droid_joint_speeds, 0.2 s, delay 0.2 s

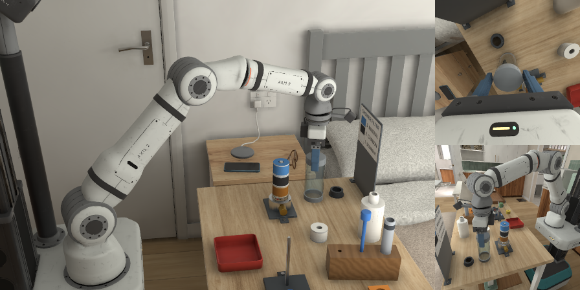R joints -15 39 69 0 72 -144, 684 171 905, 1 0 -100, -36 -93 0, 67. Torso joints 350. Camera 211 -1063 1612, 14 88 -45, 99 -17 -3

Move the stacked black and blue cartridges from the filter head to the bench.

[0.00, -0.09, -0.23, 0.00, 0.32, 0.00, 0.27, 0.000]
